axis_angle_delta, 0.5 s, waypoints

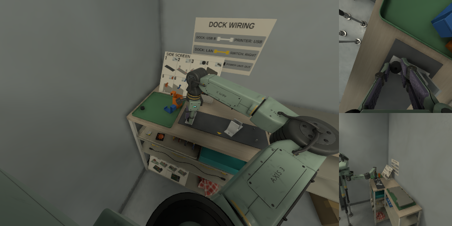R 695 105 888, 0 0 -100, 89 46 0, 26. Base. Head 23 42. Camera 232 33 1345, 68 29 -67, 39 -92 0

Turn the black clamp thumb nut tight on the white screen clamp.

position: 0.0 0.1 0.0; rotation: 0.00 0.00 -1.00 64.4; gripper: 1.9
base: 0.0 0.0 0.0
